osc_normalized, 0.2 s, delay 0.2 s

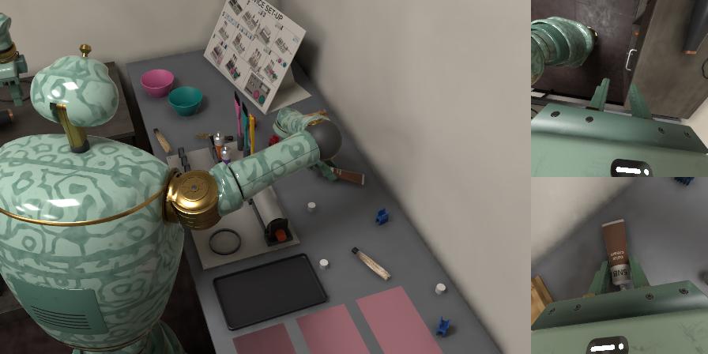R 516 -505 17, 1 -64 -77, -100 -1 0, 33. L 383 333 263, 0 0 -100, 87 48 0, 36. Base. Camera -681 -527 1160, 70 13 -70, 19 -98 0

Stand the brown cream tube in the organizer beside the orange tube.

[0.002, 0.045, 0.271, -0.001, -0.066, -0.056, 0.45, 0.000, 0.000, 0.000, 0.000, 0.000, 0.000, 0.35, 0.000, 0.000, 0.000]
